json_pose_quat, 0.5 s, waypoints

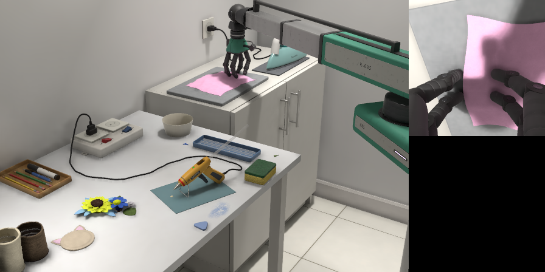R 258 -872 831, 0 0 -100, 84 55 0, 40, tips 18 -28 147, 18 27 146, -18 27 146, -18 -28 147. Camera 931 1190 1555, -22 -88 -42, -97 26 -2
{"arm": {"position": [0.258, -0.872, 0.831], "rotation": [0.002, 0.475, 0.880, 0.001], "gripper": 0.040, "thumb": [0.018, -0.028, 0.147], "index": [0.018, 0.027, 0.146], "middle": [-0.018, 0.027, 0.146], "ring": [-0.018, -0.028, 0.147]}}

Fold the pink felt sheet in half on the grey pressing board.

{"arm": {"position": [0.259, -0.873, 0.831], "rotation": [0.001, 0.475, 0.880, 0.000], "gripper": 0.023, "thumb": [0.018, -0.018, 0.147], "index": [0.018, 0.021, 0.147], "middle": [-0.018, 0.021, 0.147], "ring": [-0.018, -0.018, 0.147]}}
